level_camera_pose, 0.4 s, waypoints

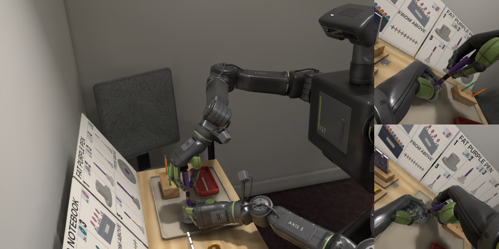R -43 601 928, -1 100 -3, -96 -2 -30, 9, tips 15 35 124, 24 59 125, 7 58 125, -10 43 57, -21 42 52. L -37 667 923, -52 27 81, 84 1 54, 0, tips 15 -40 123, 16 -61 124, 7 -45 63, -10 -43 56, -22 -42 51. Base. Camera 723, -3 41 91, 100 7 0
R489650482499600497404498470009t500500500i500500500m500500500r500500500l500500500 L491667481448527581584501554000t500500500i500500500m500500500r500500500l500500500 B500500500

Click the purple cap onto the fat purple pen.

R489653482499600497404498471000t500507498i499497499m500496498 Lt506463478i512550464
